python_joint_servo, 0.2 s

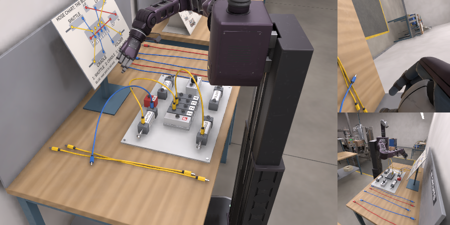R joints 55 70 -65 130 77 -41 -39, 431 -135 1163, 48 6 -87, 4 100 9, 11, tips 12 22 104, 13 56 105, 5 36 62, -8 34 56, -18 33 50. Torso joints 871. Base. Camera 204 934 1839, 4 -77 -64, -100 -5 -1
arm.servo_j([0.967, 1.230, -1.129, 2.270, 1.341, -0.720, -0.686])
arm.gripper.move(0.011)
arm.move_thumb(0.012, 0.022, 0.104)
arm.move_index(0.013, 0.056, 0.105)
arm.move_middle(0.005, 0.036, 0.062)
arm.move_ring(-0.008, 0.034, 0.056)
arm.move_little(-0.018, 0.033, 0.050)
torso.move(0.871)
base.move(0.000, 0.000, 0.000)

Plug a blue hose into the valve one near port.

arm.servo_j([0.964, 1.242, -1.127, 2.289, 1.331, -0.716, -0.674])
arm.gripper.move(0.012)
arm.move_ring(-0.008, 0.034, 0.055)
base.move(0.019, 0.002, 0.000)
